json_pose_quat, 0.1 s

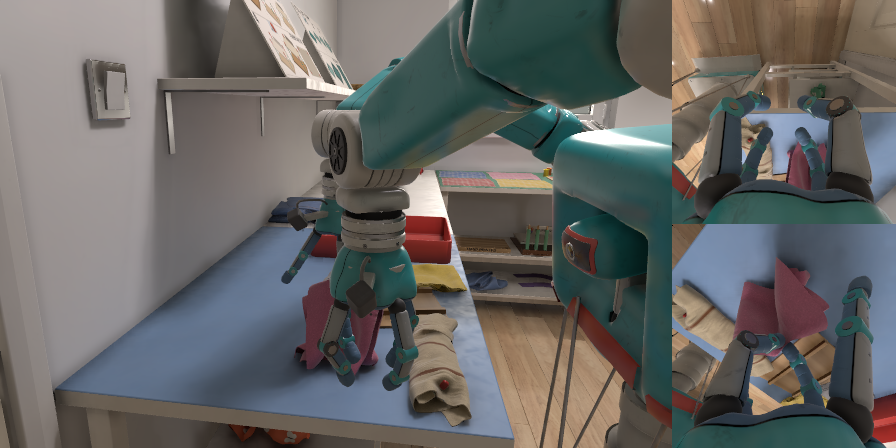R 480 -8 120, 0 1 -100, 13 -99 -1, 0, tips 0 -8 120, 83 0 119, 0 6 120, -84 0 118. L 424 225 120, -1 1 -100, 74 67 0, 43, tips 0 29 123, 28 0 123, 0 -28 123, -28 0 123. Base. Camera 405 646 371, 12 -96 -24, -99 -13 0
{"right": {"position": [0.480, -0.008, 0.120], "rotation": [0.005, -0.998, -0.067, -0.001], "gripper": 0.000, "thumb": [0.000, -0.008, 0.120], "index": [0.083, 0.000, 0.119], "middle": [0.000, 0.006, 0.120], "ring": [-0.084, 0.000, 0.118]}, "left": {"position": [0.424, 0.225, 0.120], "rotation": [0.004, -0.405, -0.915, -0.002], "gripper": 0.043, "thumb": [0.000, 0.029, 0.123], "index": [0.028, 0.000, 0.123], "middle": [0.000, -0.028, 0.123], "ring": [-0.028, 0.000, 0.123]}, "base": [0.000, 0.000, 0.000]}

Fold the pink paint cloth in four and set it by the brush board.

{"right": {"position": [0.481, -0.011, 0.119], "rotation": [0.005, -0.998, -0.062, 0.000], "thumb": [0.000, 0.008, 0.110], "index": [0.085, 0.000, 0.117], "middle": [0.000, -0.017, 0.103], "ring": [-0.085, 0.000, 0.118]}, "left": {"gripper": 0.044, "middle": [0.000, -0.029, 0.123]}}
